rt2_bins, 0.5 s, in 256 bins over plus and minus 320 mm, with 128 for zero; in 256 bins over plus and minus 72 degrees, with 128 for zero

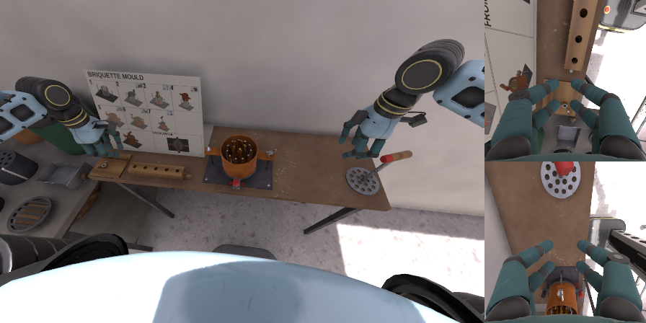R 434 -264 1006, 1 0 -100, -100 0 -1, 33, tips 19 -25 131, 19 25 131, -19 25 131, -19 -25 131. L 400 496 918, 0 -1 -100, -99 -14 0, 16, tips 19 16 131, 19 -16 131, -19 -16 131, -19 15 131. Base. Head 7 57. Camera 122 9 1370, 53 6 -84, 12 -99 0

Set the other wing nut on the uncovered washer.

0 128 128 128 128 128 128 178 128 128 128 128 128 128 128 128 128 128 128 128 126 151 106 128 129 159 219 128 128 128 128 128 128 128 128 128 128 128 128 128 128 128 128 128
